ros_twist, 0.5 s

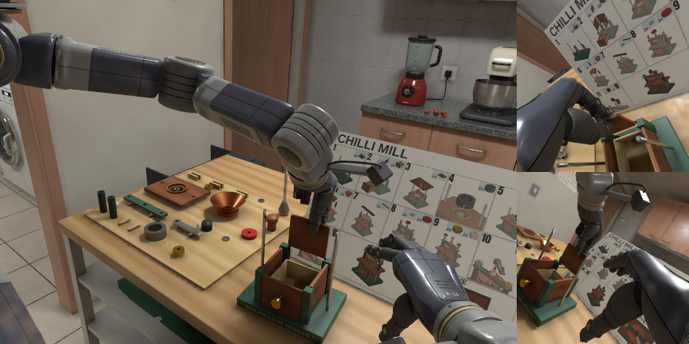R 580 -141 1034, 5 66 -75, 26 72 64, 96, tips 15 -12 123, 21 106 124, 4 106 125, -13 107 122, -28 104 102. L 571 40 1038, -1 9 -100, -67 -74 -6, 0, tips 15 -38 125, 24 -51 126, 5 -55 125, -10 -43 56, -22 -42 51. Base. Camera 269 -473 1392, 31 86 -40, 94 -33 3

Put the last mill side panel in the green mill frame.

right_twist: {linear: {x: 0.000, y: 0.000, z: 0.000}, angular: {x: 0.00, y: 0.00, z: 0.00}}
right_gripper: {position: 0.096}
right_thumb: {thumb_x: 0.000, thumb_y: 0.000, thumb_z: 0.000}
right_index: {index_x: 0.000, index_y: 0.000, index_z: 0.000}
right_middle: {middle_x: 0.000, middle_y: 0.000, middle_z: 0.000}
right_ring: {ring_x: 0.000, ring_y: 0.000, ring_z: 0.000}
right_little: {little_x: 0.000, little_y: 0.000, little_z: 0.000}
left_twist: {linear: {x: -0.001, y: 0.001, z: -0.014}, angular: {x: -0.01, y: 0.00, z: 0.00}}
left_gripper: {position: 0.001}
left_thumb: {thumb_x: 0.000, thumb_y: -0.001, thumb_z: -0.002}
left_index: {index_x: 0.000, index_y: 0.000, index_z: 0.000}
left_middle: {middle_x: 0.000, middle_y: 0.000, middle_z: 0.000}
left_ring: {ring_x: 0.000, ring_y: 0.000, ring_z: 0.000}
left_little: {little_x: 0.000, little_y: 0.000, little_z: 0.000}
cmd_vel: {linear: {x: 0.000, y: 0.000}, angular: {z: 0.000}}
